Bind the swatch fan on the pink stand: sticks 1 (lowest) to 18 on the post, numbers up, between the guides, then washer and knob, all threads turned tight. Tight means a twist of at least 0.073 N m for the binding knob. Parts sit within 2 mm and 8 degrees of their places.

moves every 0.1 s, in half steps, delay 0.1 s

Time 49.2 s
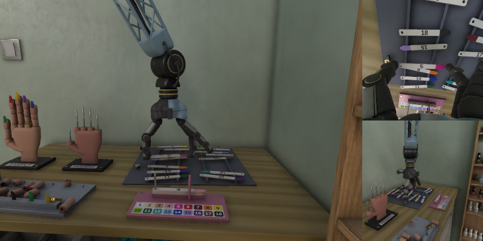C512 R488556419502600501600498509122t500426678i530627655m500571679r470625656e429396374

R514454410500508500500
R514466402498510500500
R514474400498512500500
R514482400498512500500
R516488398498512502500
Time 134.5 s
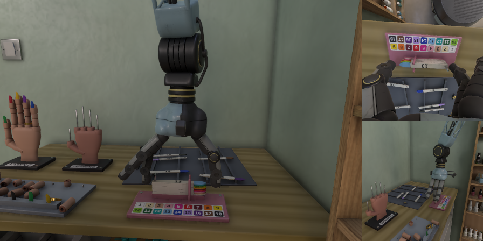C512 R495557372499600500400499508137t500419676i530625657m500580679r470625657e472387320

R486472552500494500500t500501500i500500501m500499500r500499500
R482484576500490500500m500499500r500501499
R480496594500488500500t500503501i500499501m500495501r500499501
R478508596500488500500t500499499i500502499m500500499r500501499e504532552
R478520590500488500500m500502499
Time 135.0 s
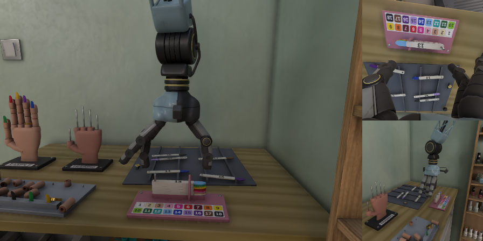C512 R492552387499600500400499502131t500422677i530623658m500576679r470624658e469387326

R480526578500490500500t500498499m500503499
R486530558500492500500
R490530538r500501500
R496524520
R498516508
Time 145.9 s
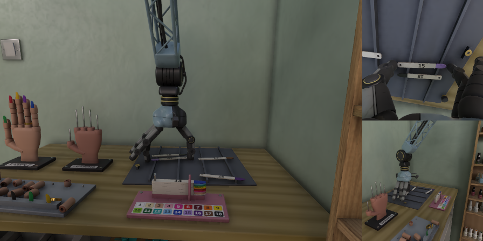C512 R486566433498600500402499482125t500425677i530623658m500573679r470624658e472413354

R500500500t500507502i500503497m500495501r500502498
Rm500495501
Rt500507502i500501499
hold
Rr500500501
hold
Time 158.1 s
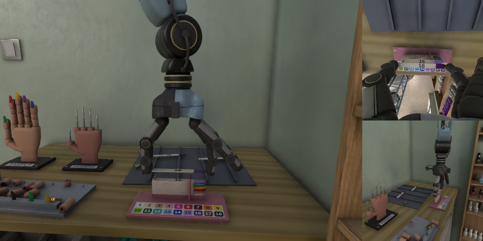C512 R495550371502600500600498491122t500426678i530626656m500571680r470626655e440380350

R500510500
R500512500
R500514500
R500516500
R500518500
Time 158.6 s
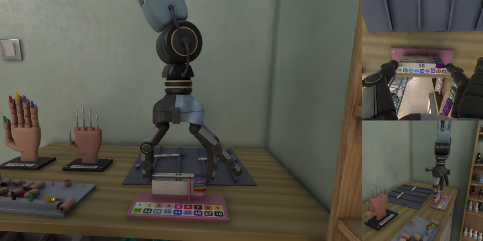C512 R495553371502600499600498492122t500426678i530626656m500571680r470626655e442382351

R500512500
R500508500
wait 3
Rt500502500m500498500
Rt500499500m500500501
Rm500501500
Rt500499500
Rt500499500m500501500
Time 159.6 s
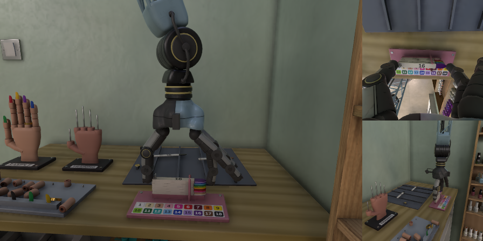C512 R495556371502600500600498491126t500424678i530626656m500573680r470626655e443384352

Rt500498500
Rt500496500m500504500
Rt500495499r500499501
Rt500496499i500499501m500504499
Rt500497499m500503499
Rt500498499r500499501
Rm500502499
hold
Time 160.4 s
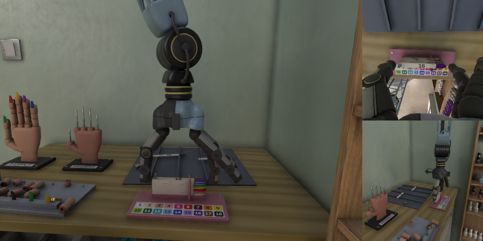C512 R495556371502600500600498491136t500419677i530625656m500579679r470625656e443384352

hold
R504486510t500502500m500498500
R512474524500498500500t500503500i500498501m500496501r500499501
R524472548t500501500i500499500m500499500r500500501
R536480568500496500500m500499500
R546490586500492500500t500503501i500498502m500494501r500496503
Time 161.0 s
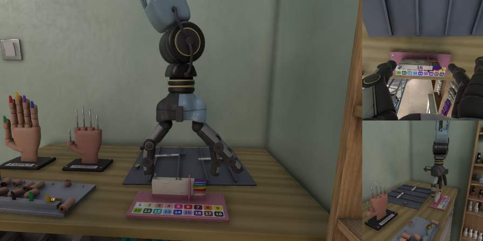C512 R498552376502600500600498492133t500421676i530623658m500577679r470625657e441383353

R548496592500492500500t500500499i500501500m500500499r500499500e512538534
R550500594500492500500t500502500m500498500r500501499
R550502594500492500500t500499499m500503499
R548506594502490500500
R548510594502490500500r500505496
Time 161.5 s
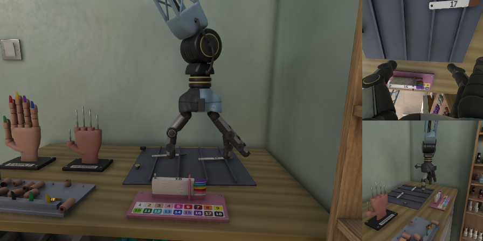C512 R511551402501600499600499500131t500422676i530625657m500576678r470621661e444396365

R548514592502492500500r500505496
R548518592500492500500r500503497
R544522586502492500500
R542526576502494498500r500501499
R532528558r500503497
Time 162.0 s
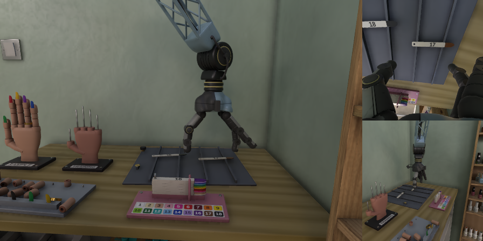C512 R522554423500600499600500507132t500421676i530625657m500577678r470623659e450411373

R522526542
R514522524
R508514512
R502508504
R500502502
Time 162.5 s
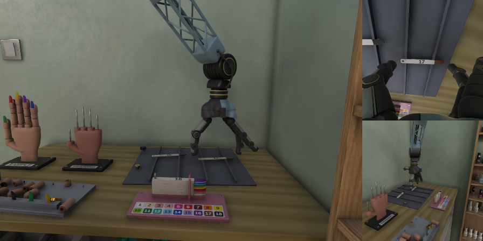C512 R528561434501600499600499508132t500421676i530625657m500577678r470622659e453422378

hold
hold
hold
R498506498
R498516496
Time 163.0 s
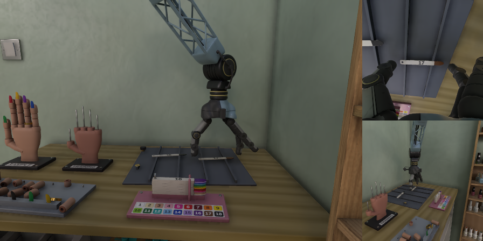C512 R528561434501600500600499508132t500421676i530625657m500577678r470622659e453422378

R500520496502500498500
R500520498
R500514500
R498510500
hold
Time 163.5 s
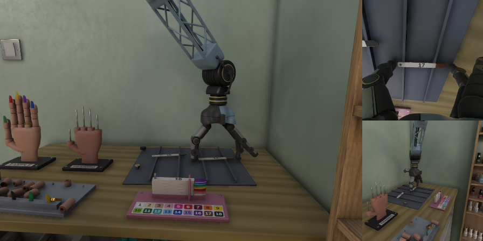C512 R528566433502600501600498508132t500421676i530625657m500577678r470622659e454424378

hold
hold
R500500500t500507502i500501499m500495501r500502499
hold
Rm500495501
Rt500507502i500501499m500495501r500502498
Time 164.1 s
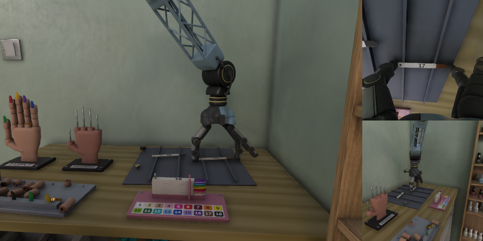C512 R528566433502600501600498508125t500425677i530625657m500573679r470623658e454424378

Ri500501499m500495501r500503497
Rt500507502
Rr500501499
hold
Rt500507502
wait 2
R498482496t500506501
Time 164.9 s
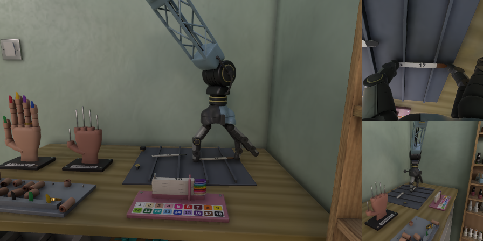C512 R528566433501600501600499508122t500428679i530626656m500573679r470626656e454424378

R494464486
R482446466
R470442444500502500500
R458446424500506500500
R452456412498508500500
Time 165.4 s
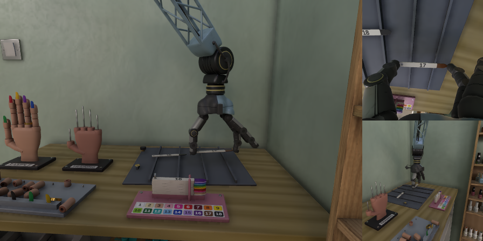C512 R523555425502600501600498507121t500429679i530626655m500574679r470626656e451413374

R450466406498508500500
R450474404498508502500
R450482402498508502500
R448486402498508502500
R448490402498508502500
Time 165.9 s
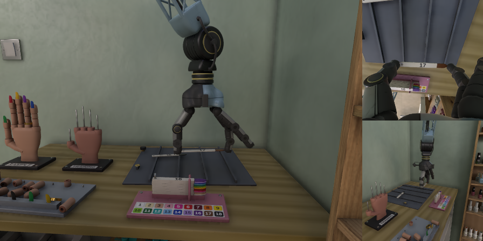C512 R509547398502600501600498499121t500429679i530626655m500574679r470626656e442390360

R448492404498510502500
R450498408498508500500
R454504418498506500500
R464508432500504502500
R474512448
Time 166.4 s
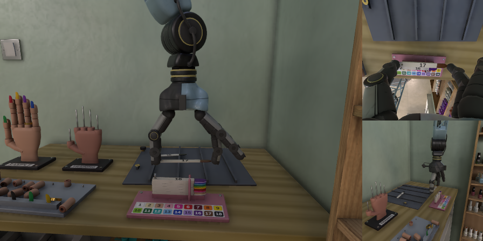C512 R497547377503600500600497493121t500429679i530626655m500574679r470626656e439381352

R486512468498502500500
R492512484
R496508496
R500504498
hold
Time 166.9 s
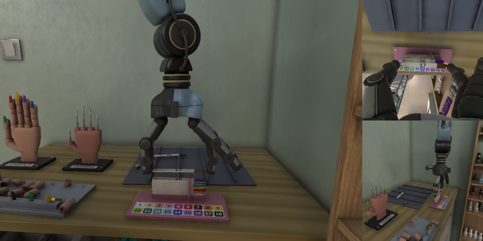C512 R494550371502600500600498492121t500429679i530626655m500574679r470626656e440379349

hold
R498502500
R498504500
R498506500
R500508500
R500510500
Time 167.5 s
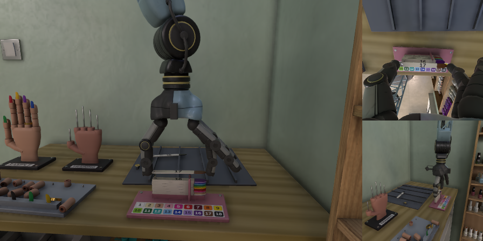C512 R494551371502600500600498492121t500429679i530626655m500574679r470626656e440380350

R498512500
R498514500
R500514500
R500512502
R500508500
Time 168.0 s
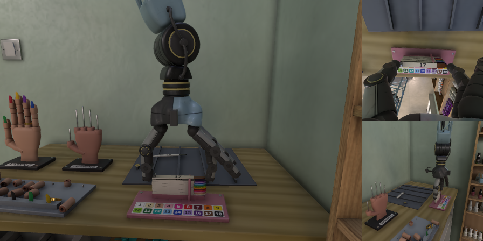C512 R494554371502600500600498492121t500429679i530626655m500574679r470626656e442382351

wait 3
Rt500502500m500497500
Rt500499500m500499500
Rm500501500
Rt500499500
Rt500499500m500501500
Rt500499500m500501500
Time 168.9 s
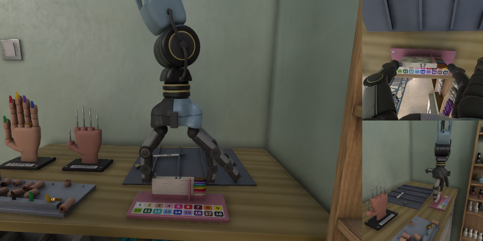C512 R494555371502600500600498492125t500428679i530626655m500576678r470626656e443383351

Rt500496500m500503500
Rt500494499m500503500
Rt500494498i500499501
Rt500495498m500501500r500499501
Rt500496498m500501500
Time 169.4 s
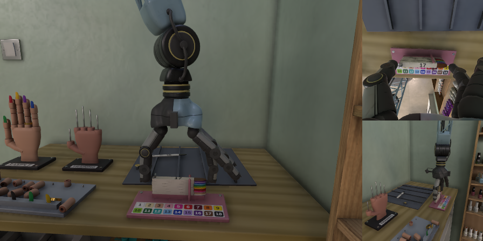C512 R494555371502600500600498492133t500423678i530626656m500579678r470626656e443383351

hold
Rt500498499
Rt500498499
hold
hold
R498486512t500502500m500497500
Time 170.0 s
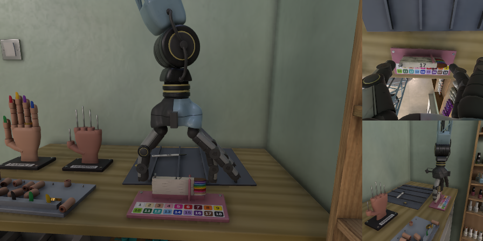C512 R494555371502600500600498492138t500418676i530625656m500580678r470625657e443383351

R496474528t500504501i500498502m500496501r500498502
R494472556500496500500t500501500i500499500m500500499r500500501
R490482580500494502500m500499500
R490490598500492502500t500503501i500498501m500494501r500497502
R488496604500490500500t500499500i500503497m500499500r500499500
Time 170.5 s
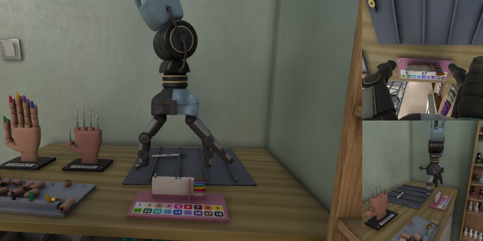C512 R492550387501600500600499495132t500420676i530620661m500576679r470623659e436383357

R488500606500488500500t500500499i500503497r500503497
R488504608500488500500t500500499i500503497m500503499r500503497
R488508608500488500500
R488512606500488500500i500503497r500503497
R488516606502490500500r500503497
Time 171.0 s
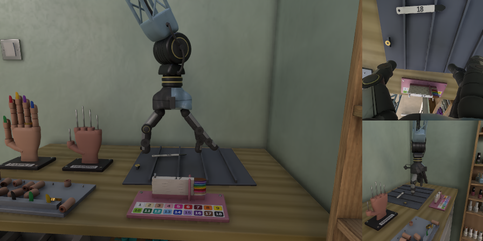C512 R490551412501600499600499505132t500421676i530617664m500577678r470618663e431390367

R490518604502490500500r500503497
R490522596502490500500r500503497
R490526586502492500500
R492530568i500506495
R496528548502498500500r500506495
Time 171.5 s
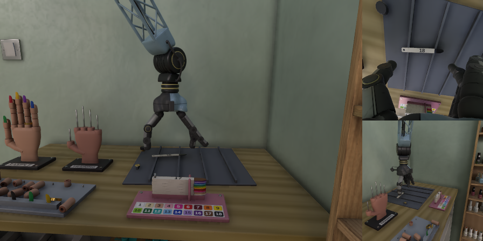C512 R487556437501600499599499513132t500421676i530616665m500577678r470616665e429403379

R498524528
R498516512i500505496
R498508504i500505496r500505496
R500504500i500505496r500505496
R500502500500500500500i500504496r500505496
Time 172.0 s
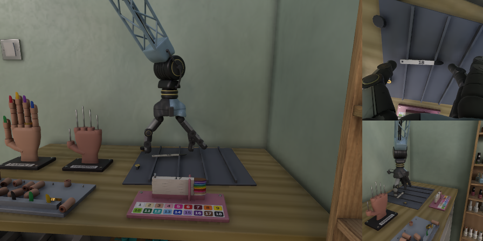C512 R487561442501600500599499514132t500421676i530622660m500577678r470620661e429409383

Rr500504496
Ri500503497
Rr500503497
Ri500505496
R500506498500500498500r500505496
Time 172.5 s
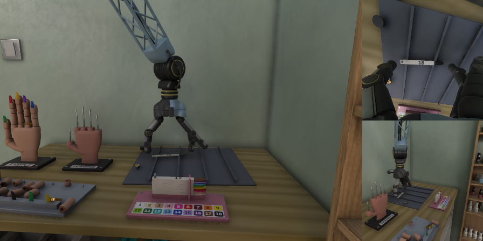C512 R487561442501600500599499514132t500421676i530622659m500577678r470622660e429410383

R498514498i500502498
R496520498500500498500r500502498
R498518500
R500514500
R500508500
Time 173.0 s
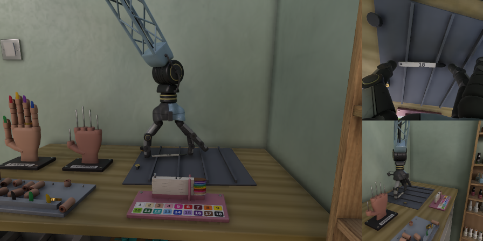C512 R486565442502600500599498514132t500421676i530625657m500577678r470625657e429411385

hold
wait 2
Rt500507502i500502498m500495501r500501499
hold
Ri500501499m500495501
Rt500507502m500495501r500501499
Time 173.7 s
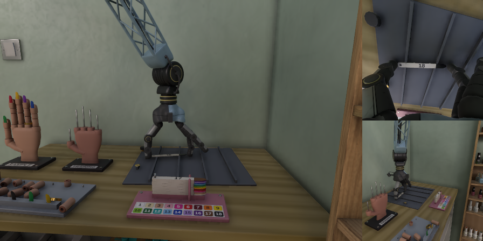C512 R486566442502600500599498514125t500425677i530626656m500574679r470625656e429412385

hold
Rt500507502
hold
Rt500507501
hold
Rt500506501
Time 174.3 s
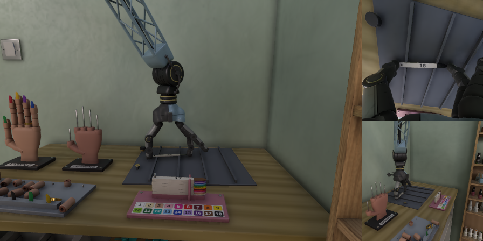C512 R486565442502600500599498514122t500429679i530626655m500574679r470626655e429412385

hold
hold
R502482494
R502462484
R504446460502502498500
R508442436500504500500
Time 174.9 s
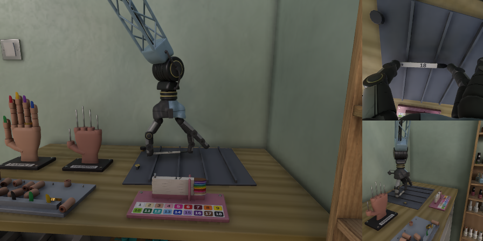C512 R487561440502600500599498514121t500430679i530626655m500575679r470626655e429409383

R512448414500506500500
R512456402500508500500
R512468394498510500500
R512474392498512502500
R512482390498512502500
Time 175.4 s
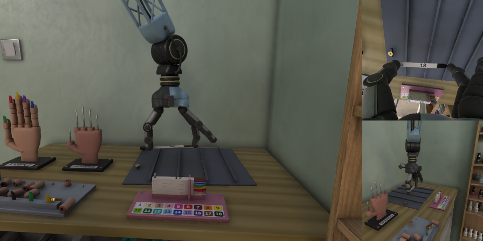C512 R489549416503600501600497507121t500430679i530626655m500575679r470626655e429392371

R512484390498512500500
R512490390498512500500
R512494392500512500500
R514500394500510500500
R512502404498508500500
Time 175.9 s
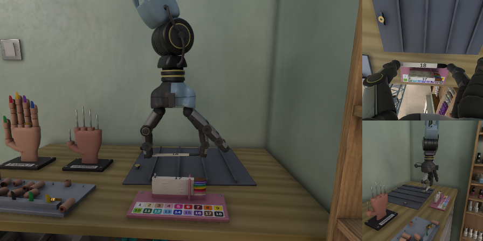C512 R492546387503600501600497496121t500430679i530626655m500575679r470626655e433382357

R508508424
R506510444498504502500
R504512464
R502512482500500500500
hold
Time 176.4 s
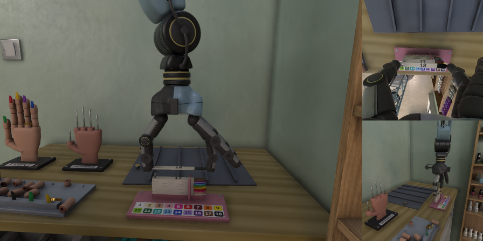C512 R494549371502600500600498492121t500430679i530626655m500575679r470626655e438379350

R500504498
hold
hold
hold
R500502500
R498504502500502500500
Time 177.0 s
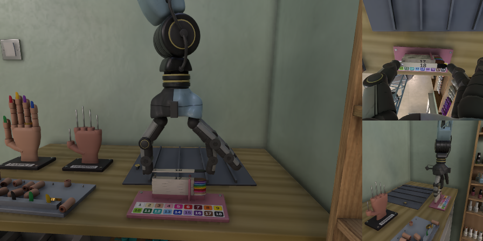C512 R494550371502600500600498493121t500430679i530626655m500575679r470626655e439379349

R498508502
R500510500
R500512498
R500512500
R500512500
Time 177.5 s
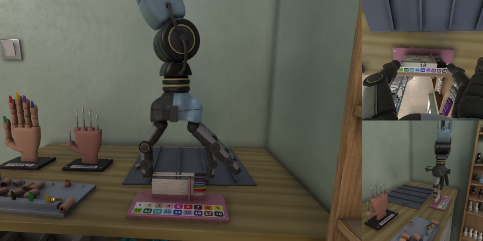C512 R494552371502600500600498492121t500430679i530626655m500575679r470626655e441381351

R500510500
R500508500
R498506500
hold
hold
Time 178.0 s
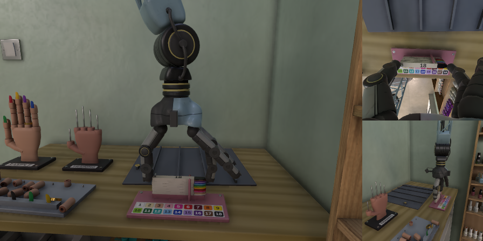C512 R494554371502600500600498492121t500430679i530626655m500575679r470626655e442382351

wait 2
Rt500503501m500496501
Rt500501500m500499500
Rt500499500m500501500
hold
Rt500499500m500501500
Rt500498500
Rt500496500m500503500
Rt500489499m500507500r500499501
Rt500489498i500499501
Rt500491498m500503500
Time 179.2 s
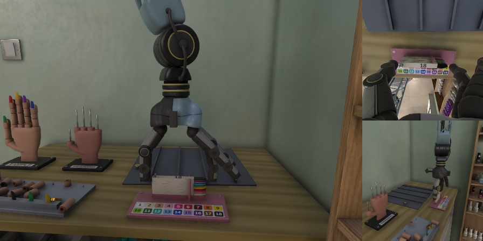C512 R494554371502600500600498492137t500422678i530626655m500582678r470626656e442382351

Ri500499501r500499501
Rt500496499
hold
Rt500498499
hold
hold
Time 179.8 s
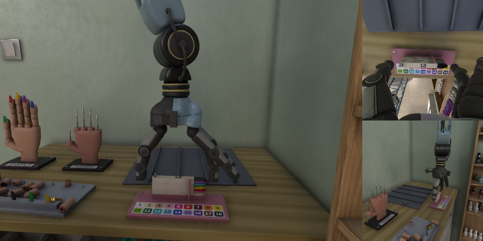C512 R494554371502600500600498492146t500414676i530625656m500584678r470625657e442382351

R500486500t500503500m500498500
R498474502t500506500m500494500
R496468506t500509500m500491500
R492472510t500510500m500490500
R490476516t500508500m500490500
R486480520t500506500m500490500
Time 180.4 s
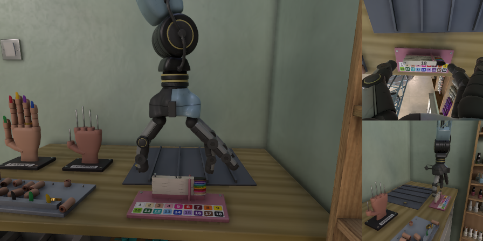C512 R493549372502600500600498492128t500423676i530625657m500574678r470625657e438379350

R484484524500498500500t500506500m500489500
R482488526t500506500m500489500
R480492526t500507500m500489500
R480494528500498498500t500508499m500489500
R482496528t500509500m500489500
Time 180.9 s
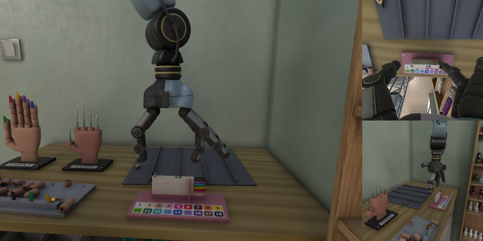C512 R489545379502600500600498493102t500432677i530625657m500558678r470625657e432377351

R480496528t500509500m500489495
R480498528498498500500t500509500m500488489
R480500528t500509499m500489485
R480502528500498498500t500509499m500490487
R482502528t500509497m500491493
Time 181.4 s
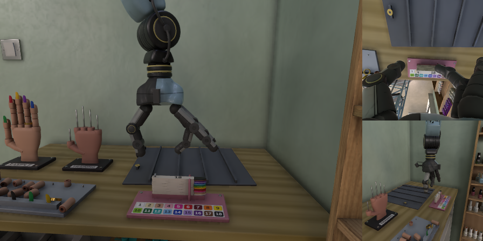C512 R484544386503600499600497494070t500444676i530625657m500538668r470625657e427378355

R480502528500498500500t500510492m500490497
R480502528500498500500t500511487m500490499
R480504526500498500500t500510485m500494499
R480506526500498498500t500510489m500495499
R482506528500498498500t500509495m500495500
